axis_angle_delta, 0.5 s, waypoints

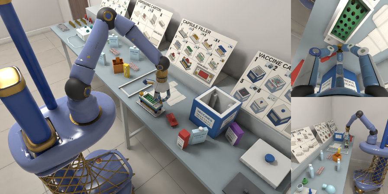R 460 -118 103, 2 0 -100, 99 15 2, 13, tips 0 -14 145, 13 7 145, -12 9 146. Base. Camera -102 -710 906, 44 57 -69, 79 -61 0

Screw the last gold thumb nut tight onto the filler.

position: 0.0 0.2 -0.4; rotation: 0.02 0.01 -1.00 62.6; gripper: 0.0; thumb: 0.0 0.8 -0.4; index: -1.1 -0.5 -0.6; middle: 1.1 -0.8 -0.6
base: 0.0 0.0 0.0
